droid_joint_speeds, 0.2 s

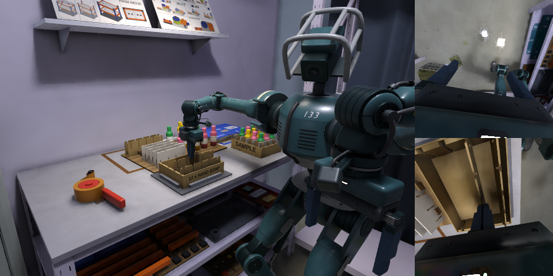R joints 94 79 -90 122 -88 93 28, 362 -342 114, 1 -1 -100, -25 97 -1, 2. L joints -24 122 28 95 119 -88 19, 426 406 239, 0 0 -100, 0 -100 0, 110. Torso joints 325. Base. Camera 774 610 512, -44 -85 -29, -89 46 0

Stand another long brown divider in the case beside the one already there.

[-0.13, 0.01, -0.07, 0.01, -0.13, -0.16, 0.00, 1.00, 0.00, 0.00, 0.00, 0.00, 0.00, 0.00, 0.00, 0.00, 0.000, 0.000, 0.000, 0.00]
